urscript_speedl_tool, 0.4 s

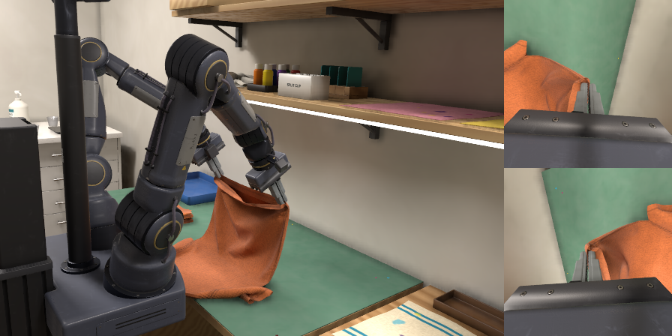R 92 373 1161, 41 86 30, -69 51 -51, 2. L -94 373 1413, 41 86 30, 69 -51 51, 2. Base. Camera 615, 1 24 97, 100 -4 0

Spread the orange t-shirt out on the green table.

speedl(in_tool([0.002, -0.033, 0.133, 0.03, 0.00, 0.01]), a=5) # right
rq_move(255) # right
speedl(in_tool([-0.001, 0.034, 0.134, -0.03, 0.02, 0.01]), a=5) # left
rq_move(255) # left
set_base([0.000, 0.000, 0.000])
